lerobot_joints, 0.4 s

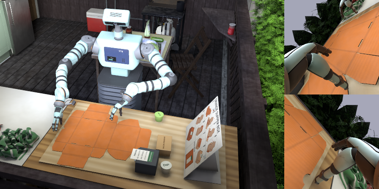R joints 87 32 -78 39 71 -37 47, 786 -172 58, 31 2 -95, 95 9 31, 81, tips 13 -10 103, 18 89 104, 3 90 105. L joints 64 56 -56 100 57 -54 57, 613 137 62, 28 -13 -95, -86 41 -31, 81, tips 13 10 103, 18 -89 104, 3 -90 105. Torso joints 243. Base. Camera 2070 556 1263, -81 -15 -56, -20 98 4
{"right_j1.pos": 87.0, "right_j2.pos": 31.9, "right_j3.pos": -77.7, "right_j4.pos": 38.7, "right_j5.pos": 70.6, "right_j6.pos": -36.7, "right_j7.pos": 47.0, "right_grip.pos": 100, "right_thumb_x.pos": 12.7, "right_thumb_y.pos": -10.4, "right_thumb_z.pos": 103.3, "right_index_x.pos": 17.8, "right_index_y.pos": 89.1, "right_index_z.pos": 104.2, "right_middle_x.pos": 3.4, "right_middle_y.pos": 89.7, "right_middle_z.pos": 105.2, "left_j1.pos": 64.5, "left_j2.pos": 55.9, "left_j3.pos": -55.6, "left_j4.pos": 100.3, "left_j5.pos": 57.3, "left_j6.pos": -53.7, "left_j7.pos": 57.0, "left_grip.pos": 100, "left_thumb_x.pos": 12.7, "left_thumb_y.pos": 10.4, "left_thumb_z.pos": 103.3, "left_index_x.pos": 17.8, "left_index_y.pos": -89.1, "left_index_z.pos": 104.2, "left_middle_x.pos": 3.5, "left_middle_y.pos": -89.6, "left_middle_z.pos": 105.2, "t1.pos": 243.3, "forward.pos": 0.0, "left.pos": 0.0, "turn_left.pos": 0.0}

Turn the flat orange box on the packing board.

{"right_j1.pos": 84.8, "right_j2.pos": 29.6, "right_j3.pos": -78.1, "right_j4.pos": 36.1, "right_j5.pos": 67.8, "right_j6.pos": -33.8, "right_j7.pos": 47.4, "right_grip.pos": 100, "right_thumb_x.pos": 12.6, "right_thumb_y.pos": -10.3, "right_thumb_z.pos": 103.3, "right_index_x.pos": 17.8, "right_index_y.pos": 89.0, "right_index_z.pos": 104.3, "right_middle_x.pos": 3.4, "right_middle_y.pos": 89.6, "right_middle_z.pos": 105.3, "left_j1.pos": 61.2, "left_j2.pos": 54.3, "left_j3.pos": -55.9, "left_j4.pos": 99.0, "left_j5.pos": 52.7, "left_j6.pos": -51.0, "left_j7.pos": 56.7, "left_grip.pos": 100, "left_thumb_x.pos": 12.7, "left_thumb_y.pos": 10.4, "left_thumb_z.pos": 103.3, "left_index_x.pos": 17.8, "left_index_y.pos": -89.1, "left_index_z.pos": 104.3, "left_middle_x.pos": 3.5, "left_middle_y.pos": -89.6, "left_middle_z.pos": 105.2, "t1.pos": 243.3, "forward.pos": 0.0, "left.pos": -0.1, "turn_left.pos": 0.0}
